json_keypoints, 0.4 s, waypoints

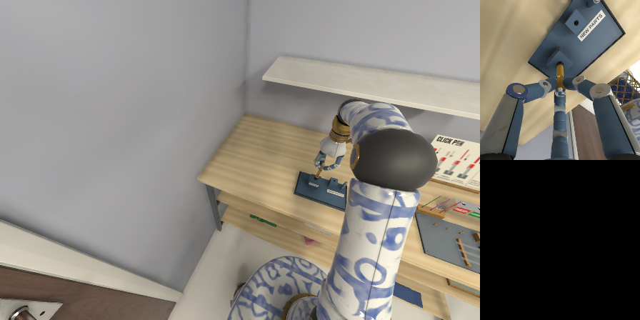R 568 65 150, -1 0 -100, -98 -21 1, 9, tips 0 -13 146, 12 6 146, -10 6 146. Base. Camera 12 183 695, 61 28 -74, 41 -91 0
{"arm": {"points": [568.5, 64.8, 270.4, 581.9, 67.7, 150.3, 553.5, 61.6, 150.5], "thumb": [0.0, -12.7, 146.0], "index": [11.8, 6.2, 146.5], "middle": [-10.0, 5.7, 146.2]}, "base": [0.0, 0.0, 0.000]}

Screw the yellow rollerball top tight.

{"arm": {"points": [568.5, 65.4, 270.3, 577.3, 63.9, 150.2, 557.3, 64.7, 150.4], "thumb": [0.0, -5.4, 142.5], "index": [-0.7, 0.5, 140.0], "middle": [0.2, 0.8, 140.6]}, "base": [0.1, -0.1, 0.000]}
